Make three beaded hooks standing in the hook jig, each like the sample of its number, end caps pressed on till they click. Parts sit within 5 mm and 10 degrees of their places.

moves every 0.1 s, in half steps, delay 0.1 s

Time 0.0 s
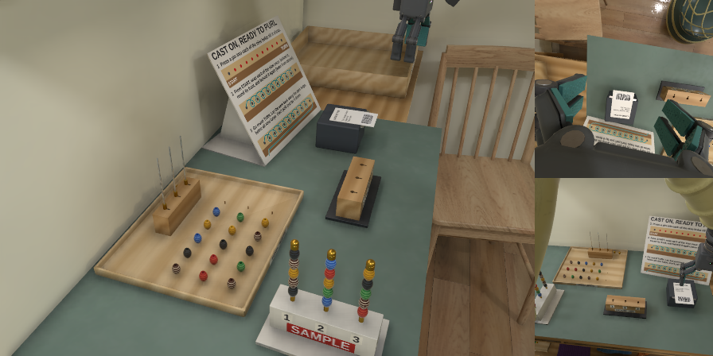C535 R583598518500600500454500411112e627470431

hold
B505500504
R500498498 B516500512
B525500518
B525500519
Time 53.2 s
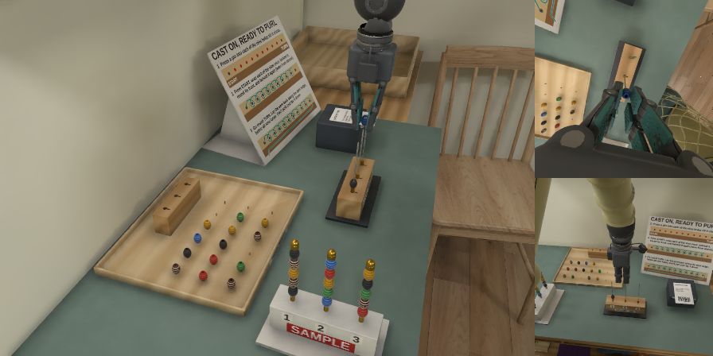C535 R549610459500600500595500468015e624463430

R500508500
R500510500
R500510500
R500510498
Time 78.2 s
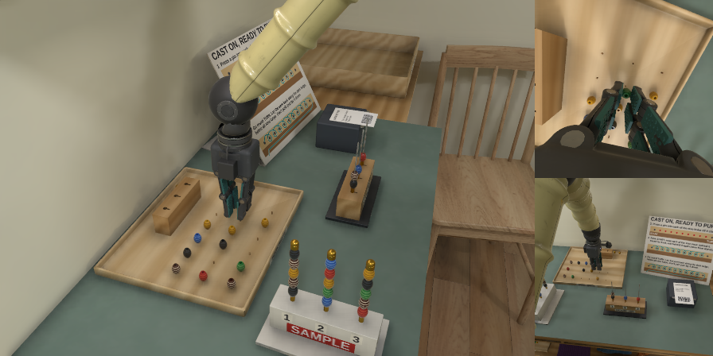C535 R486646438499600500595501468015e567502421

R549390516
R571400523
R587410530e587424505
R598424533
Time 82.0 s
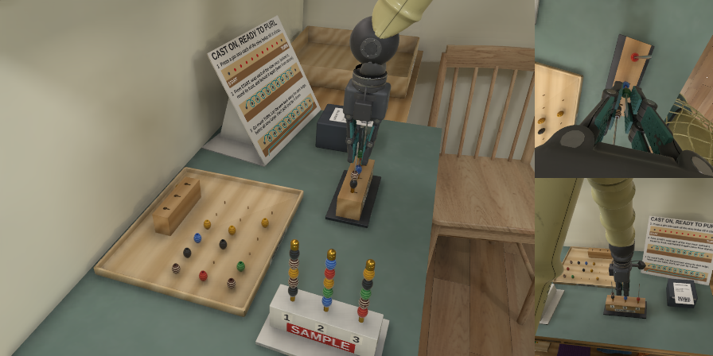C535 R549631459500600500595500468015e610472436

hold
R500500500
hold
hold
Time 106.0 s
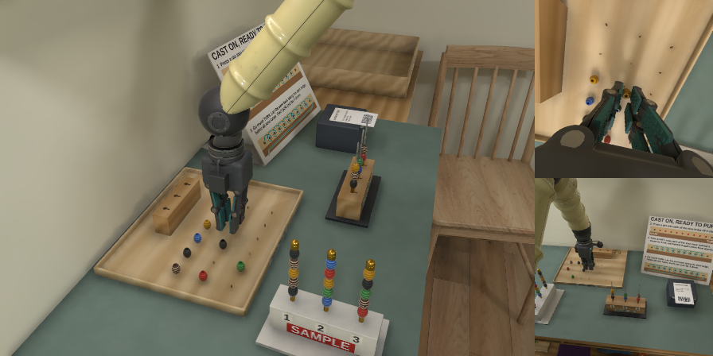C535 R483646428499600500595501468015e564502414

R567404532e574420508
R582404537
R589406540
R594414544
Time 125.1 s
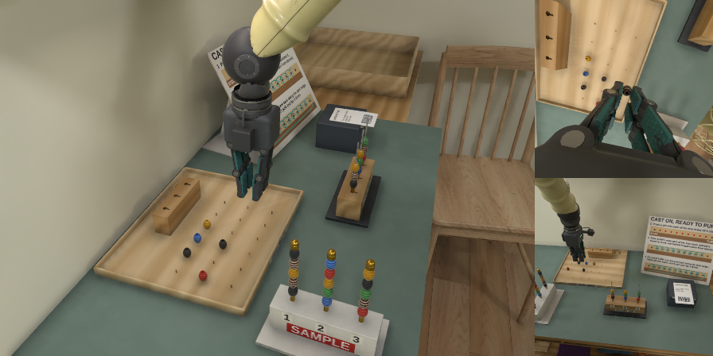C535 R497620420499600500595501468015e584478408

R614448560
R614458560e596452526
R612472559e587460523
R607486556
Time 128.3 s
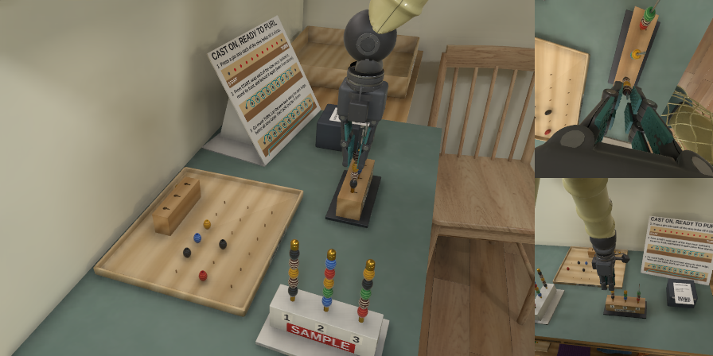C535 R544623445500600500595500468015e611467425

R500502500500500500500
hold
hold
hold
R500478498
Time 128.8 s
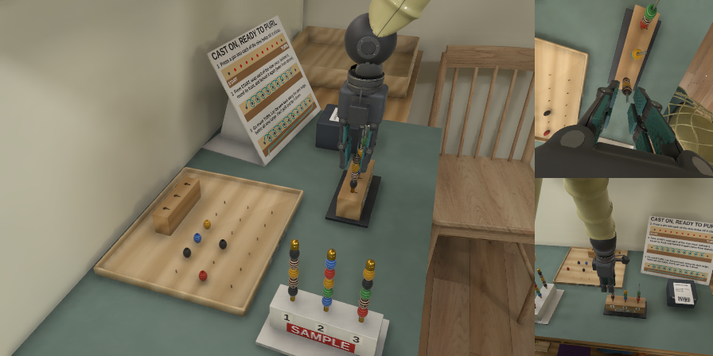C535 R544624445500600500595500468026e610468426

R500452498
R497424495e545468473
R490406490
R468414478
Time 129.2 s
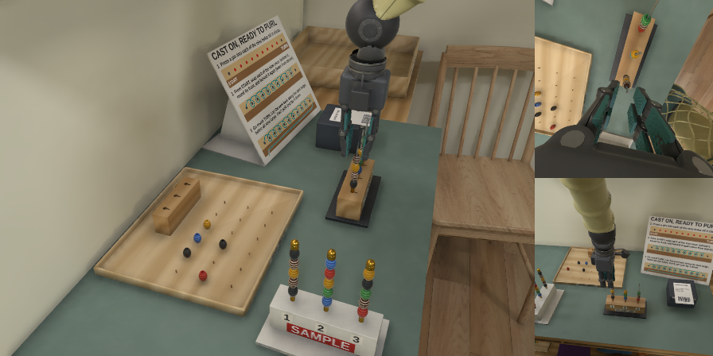C535 R543614445500600500595500468026e616463423

R449436466
R425470451
R408500439
R401526432
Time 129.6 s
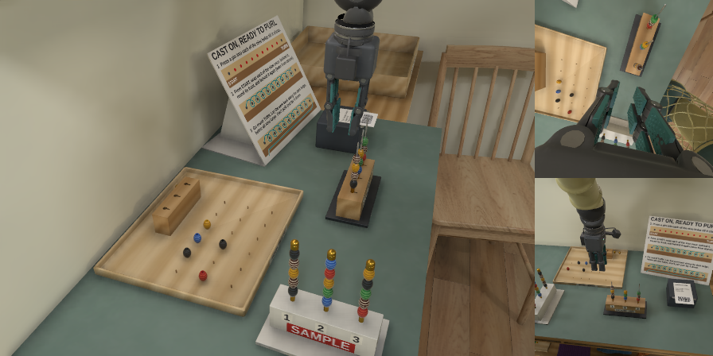C535 R533600437500600500595500468026e618460415

R401544432e404538464
R403556434e401546463
R405564435
R408568437
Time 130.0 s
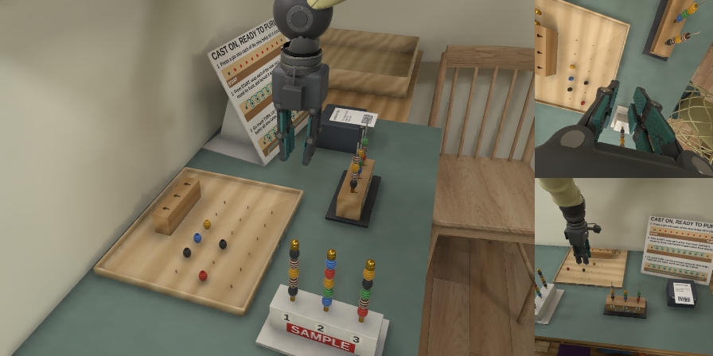C535 R511608423501600500595500468026e597468407

R410570438
R410570438
R410570438
R413568440
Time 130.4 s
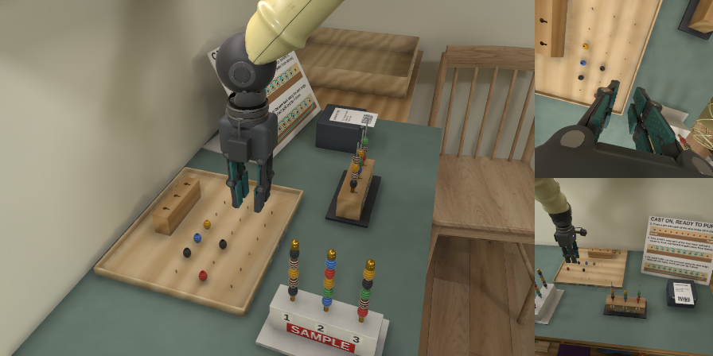C535 R491623409501600500595499468026e577482400

R420562446
R437554457
R454548467
R475538481e473534481
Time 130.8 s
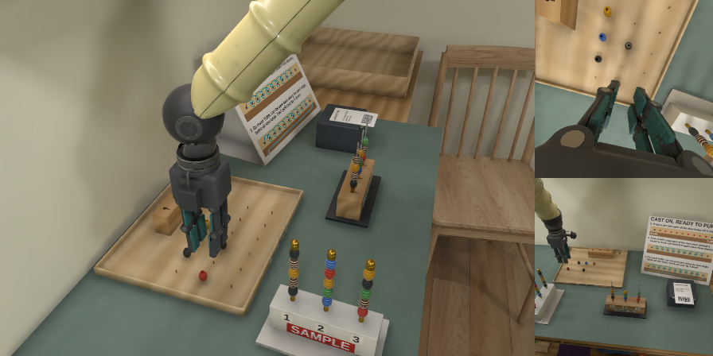C535 R474637397501600500595499468026e562497394

R490528494
R498514498
hold
hold
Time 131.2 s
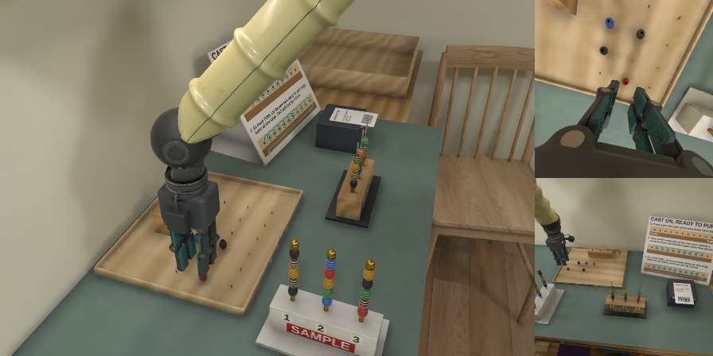C535 R471643395500600500595500468026e558502392

hold
R500516500
R498534500
R498548500
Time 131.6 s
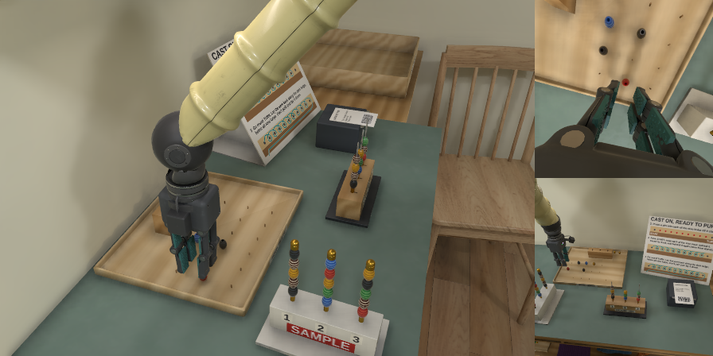C535 R471645395500600500595500468026e558503392

R500550500
R502538500
R500524500
R500510500
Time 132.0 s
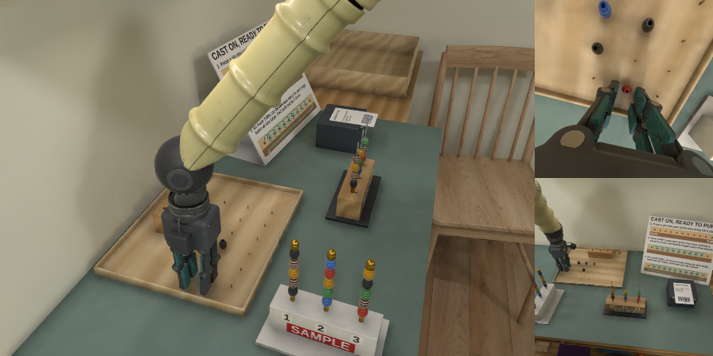C535 R471654395500600500595500468026e554509392

hold
hold
R500500500500500500485
R500500500
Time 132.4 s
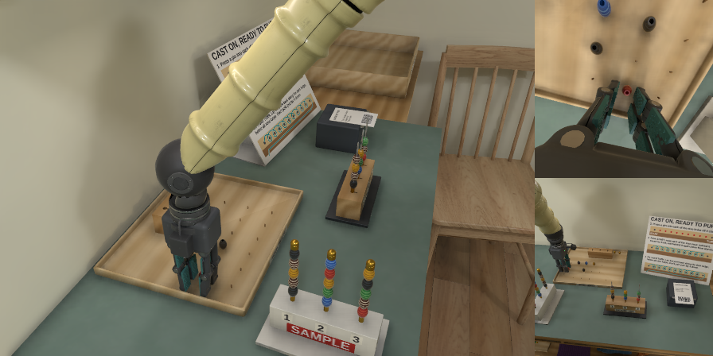C535 R471655395500600500595500468026e554510393

hold
R500498500500500500494
R500488500
R502470500
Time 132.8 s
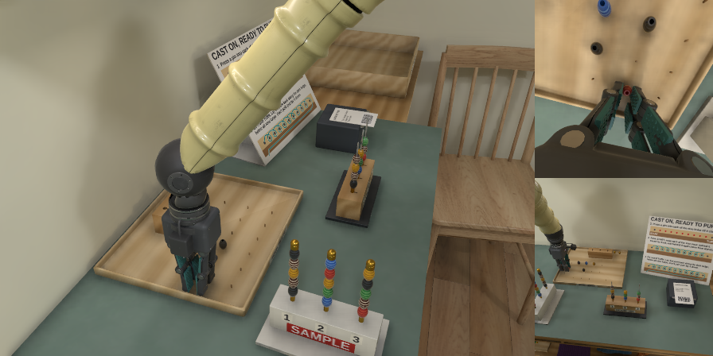C535 R471655395500600500595500468015e554510393

R512450508
R528436523
R548430539
R570432554
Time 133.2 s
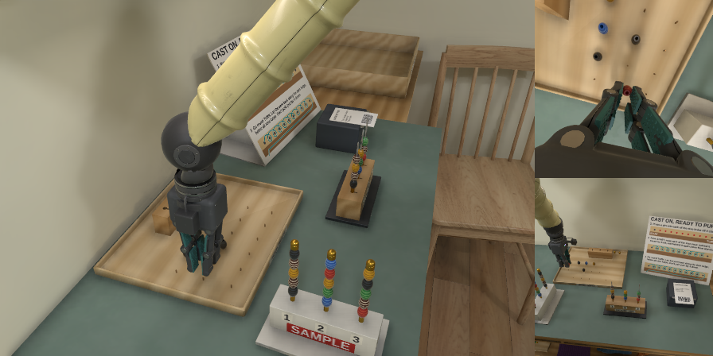C535 R475644398499600500595501468015e559502394

R582436566
R588438571e570430538
R588440571
R587440569
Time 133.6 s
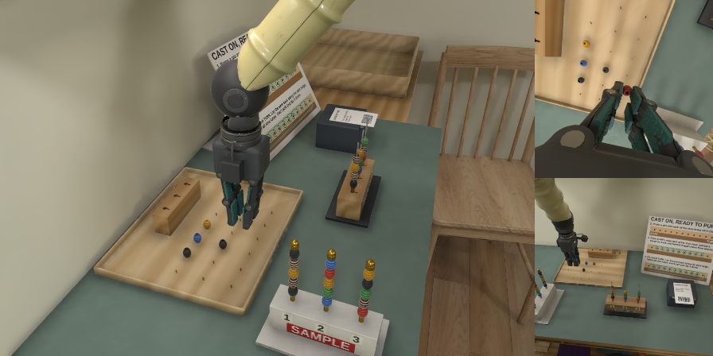C535 R493629413499600500595501468015e574486402

R588442571
R588442571
R588444571
R590448572
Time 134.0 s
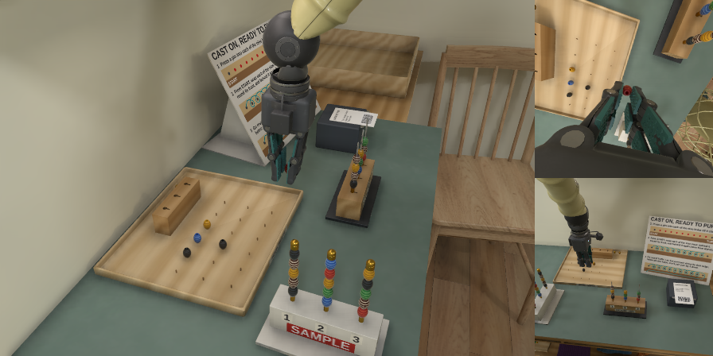C535 R512616428499600500595501468015e592473412

R592456574e583462531
R595464575
R592476574
R586488571
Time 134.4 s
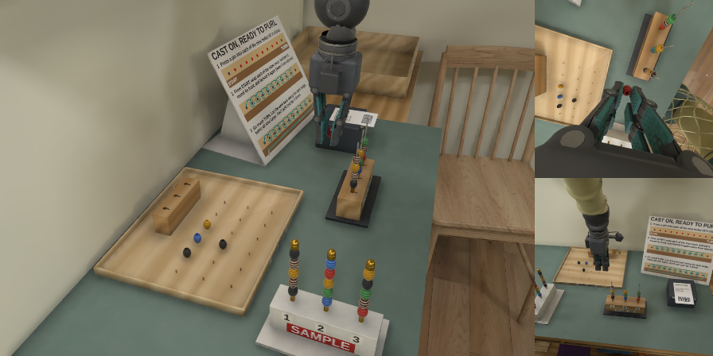C535 R532607444499600500595501468015e611464420

R573498561
R558506548
R540510532
R520516514
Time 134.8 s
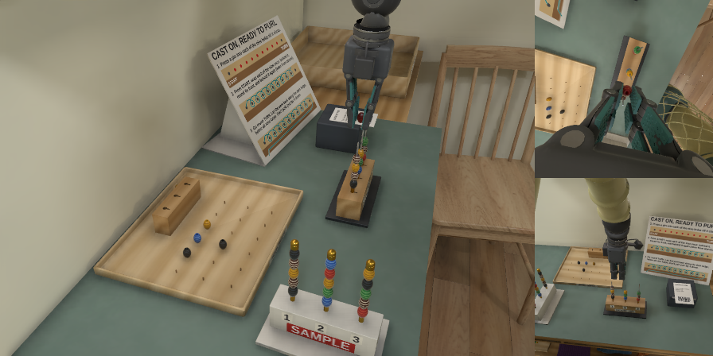C535 R547607456499600499595501468015e625462428

R505516505
hold
hold
hold
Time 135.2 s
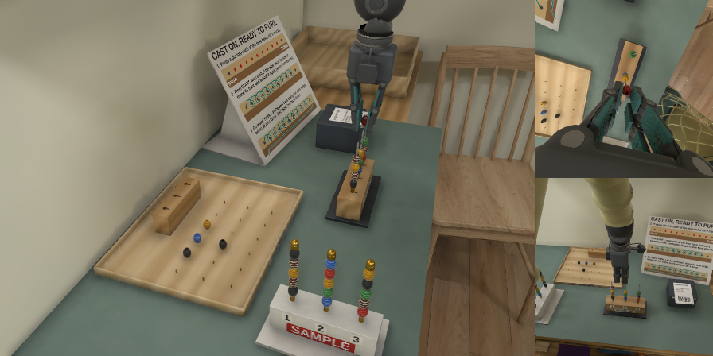C535 R548610458500600500595500468015e624463429

hold
hold
R498502500
R498506500
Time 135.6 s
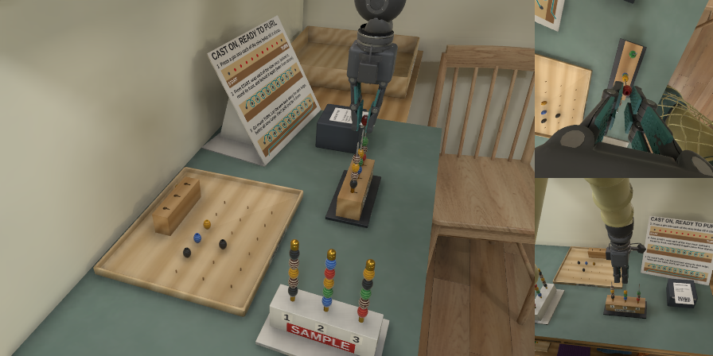C535 R548610458500600500595500468015e624463429

R498508500
R500510498
R500510498
R500508500
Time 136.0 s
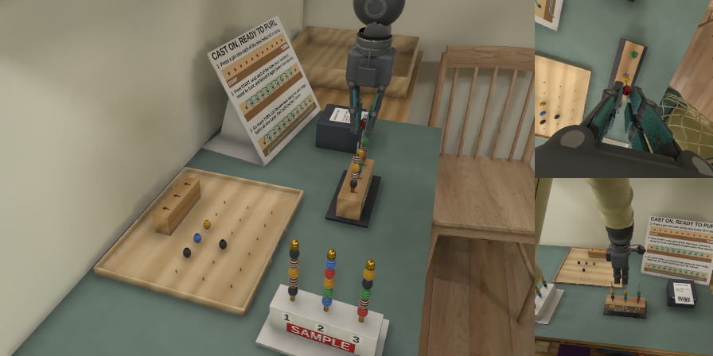C535 R548612458500600500595500468015e623464430

R500508500
R500508500
hold
hold
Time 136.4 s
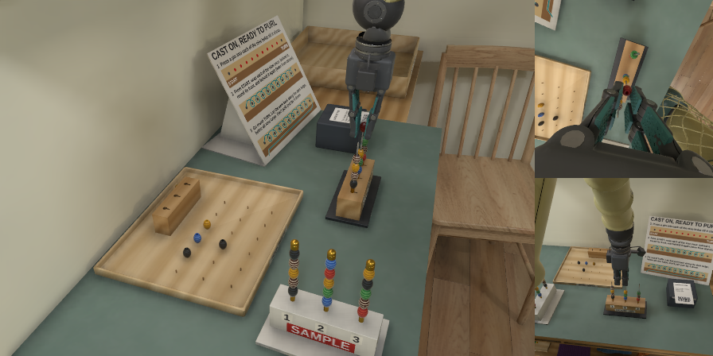C535 R548614458500600500595500468015e622464431

hold
R502514498
R502530498
R500538500
R500538500
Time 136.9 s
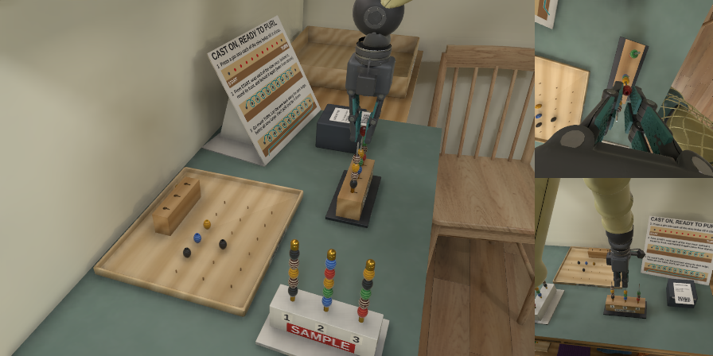C535 R548617458500600500595500468015e620466432

R500530498
R500518498500500500511
R500508498
hold
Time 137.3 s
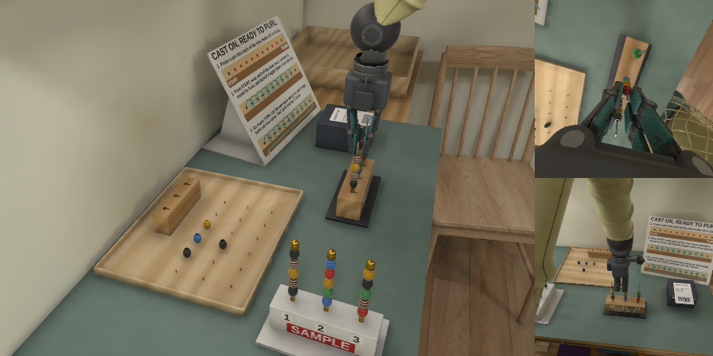C535 R548624458500600500595500468015e615469434

R502500500
Re496498491
hold
hold
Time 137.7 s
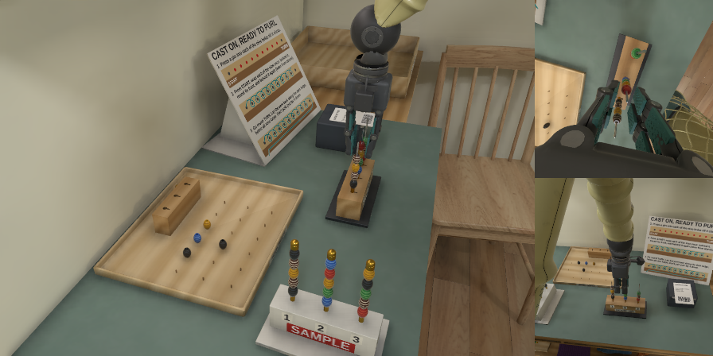C535 R548624458500600500595500468026e614469433

hold
hold
R500478500
R498454498
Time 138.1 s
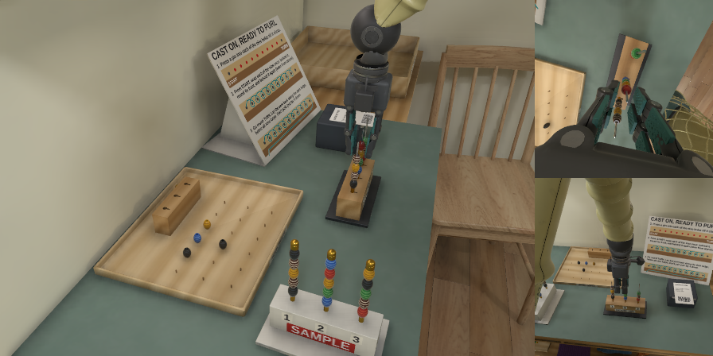C535 R548624458500600500595500468026e614469433

R497426497
R494410493
R480416486
R462436478
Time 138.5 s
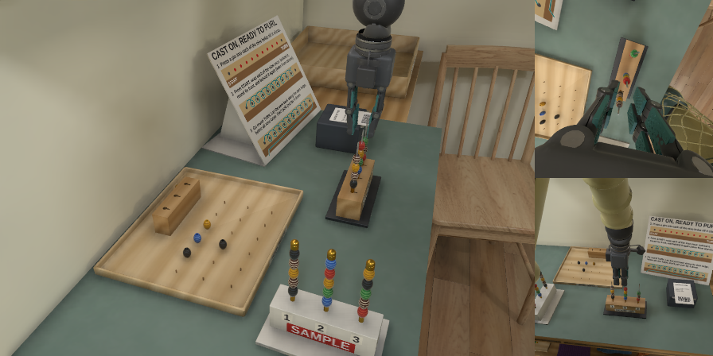C535 R548609457500600500595500468026e624463429

R439472465
R420506454500500500500
R411536448
R406554445
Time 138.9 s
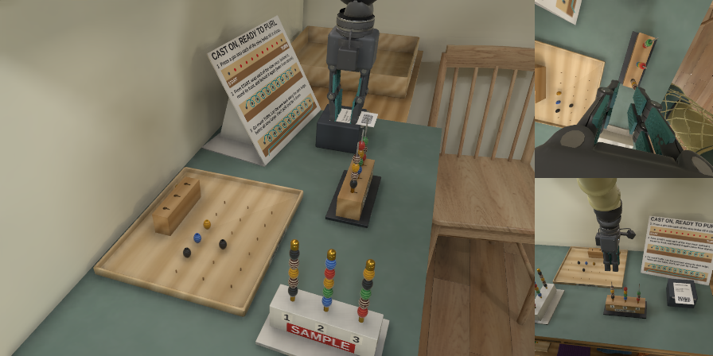C535 R535602450500600500595500468026e619462423

R405562443e398544474
R405564443
R405562441
R405562441
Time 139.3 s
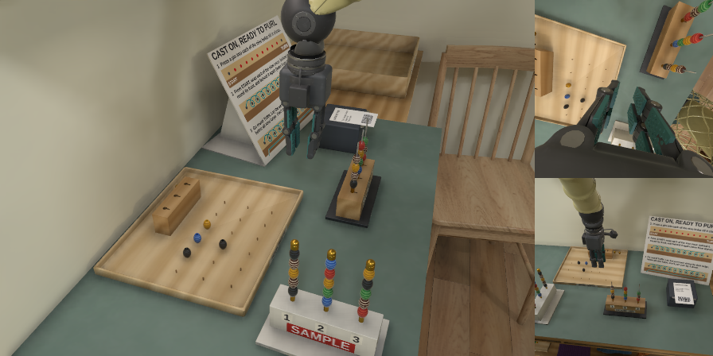C535 R515615438501600500595499468026e597472417

R405564443
R408564445
R410560446
R419554450
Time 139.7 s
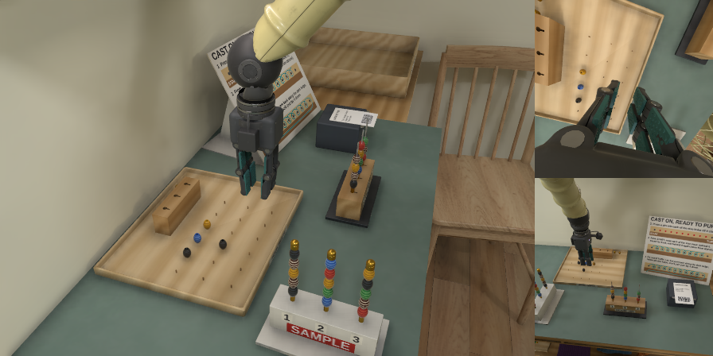C535 R494628425501600500595499468026e577485411

R436550461
R453544472
R472534486
R488524494
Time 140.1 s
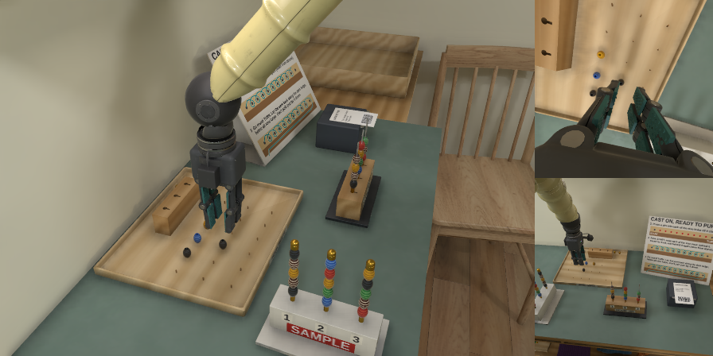C535 R479639416501600500595499468026e565498407

R498512498
hold
hold
hold
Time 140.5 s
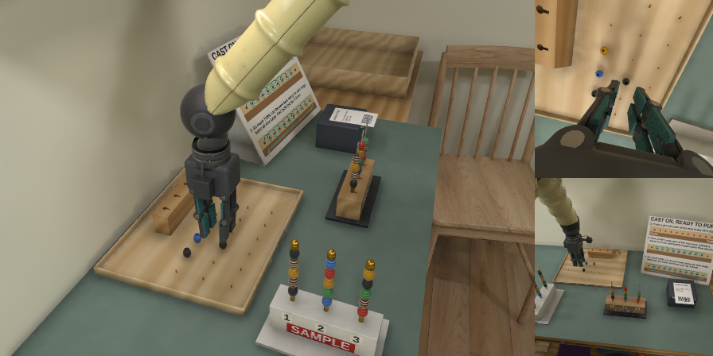C535 R478643415500600500595500468026e563500406

R500518500
R500536500e484520493
R500548500e480526492
R500548498e480530500
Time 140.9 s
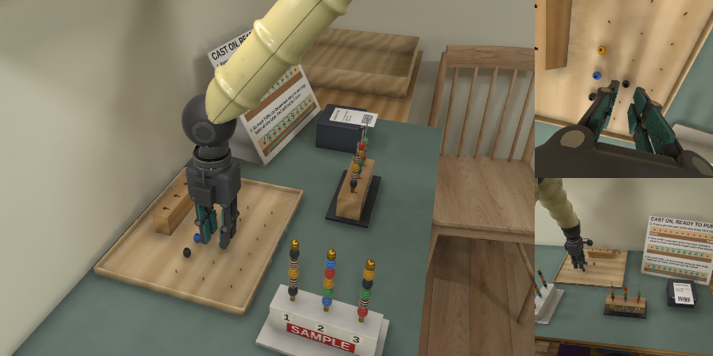C535 R478648416500600500595500468026e561503406

R500538498
R500522500
R500510500
hold
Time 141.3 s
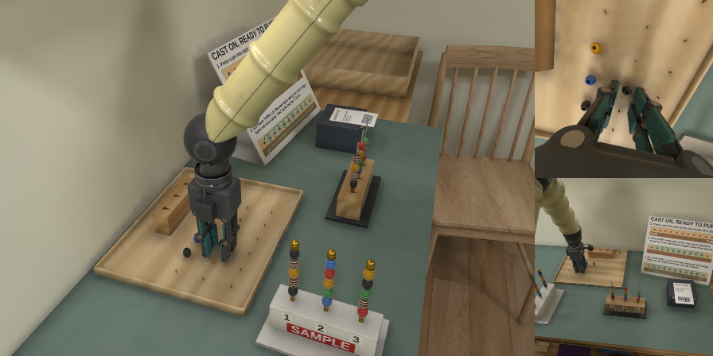C535 R478655416500600500595500468026e558508406

hold
R500498500500500500485
hold
hold
hold
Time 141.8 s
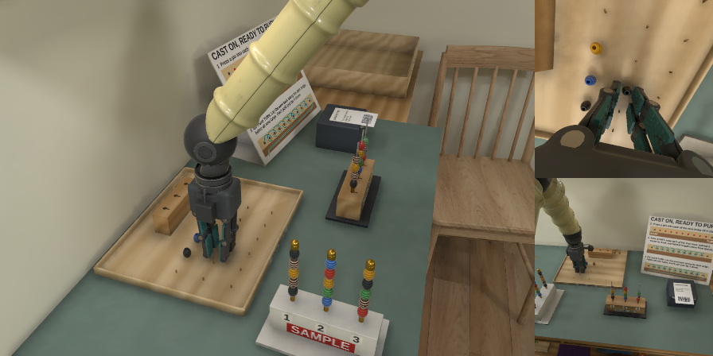C535 R478655416500600500595500468016e558508406

R500496500
R500478500500500500494
R505454503
R524430515
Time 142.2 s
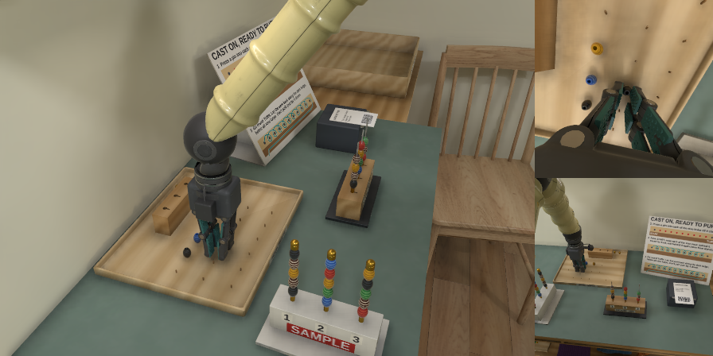C535 R478653416500600500595500468015e559507406

R546416531
R566410547
R578412556
R583414561
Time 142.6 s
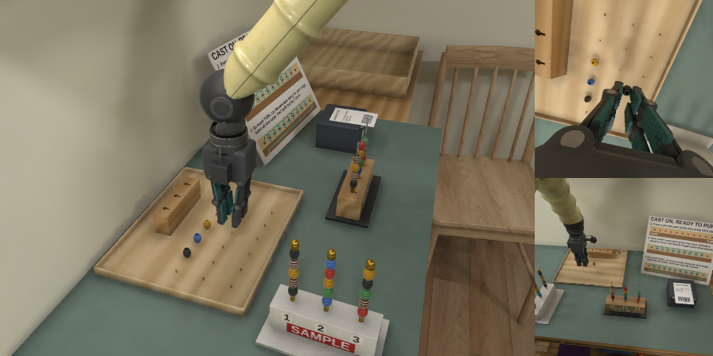C535 R487636422499600500595501468015e570492410

R586416563e588430525
R589422566e590434525
R593428567e593442530
R598442572e594450534
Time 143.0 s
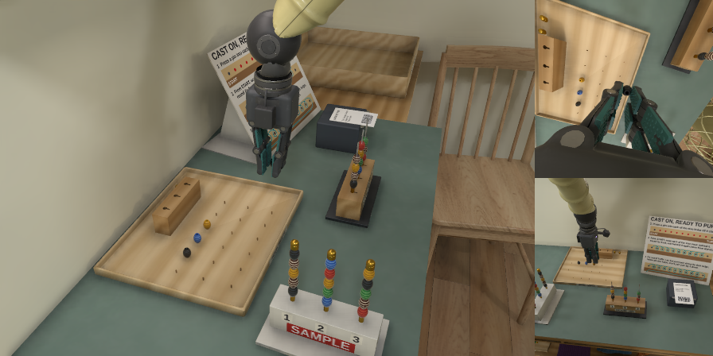C535 R505618436499600500595501468015e590476417

R603456575e592460537
R605470577
R608482578
R605490577
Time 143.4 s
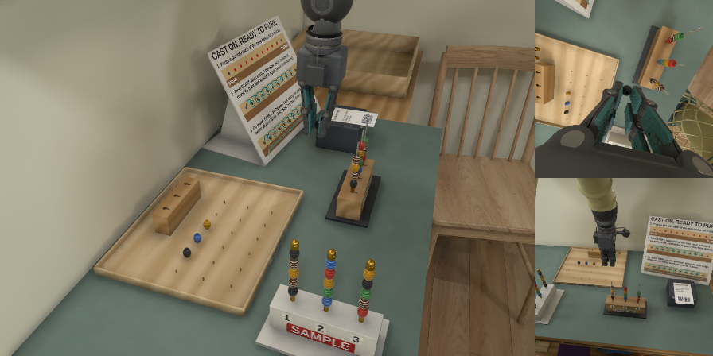C535 R527608452499600500595501468015e611467425

R596496571
R579502558
R561510544
R534516525
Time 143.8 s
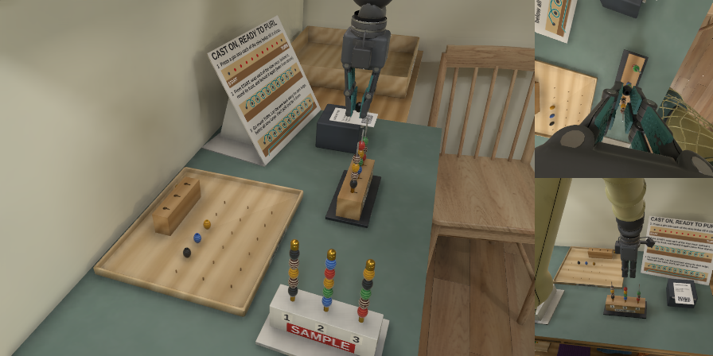C535 R548606467499600499595501468015e628464434

R515520511
R505514503
hold
hold
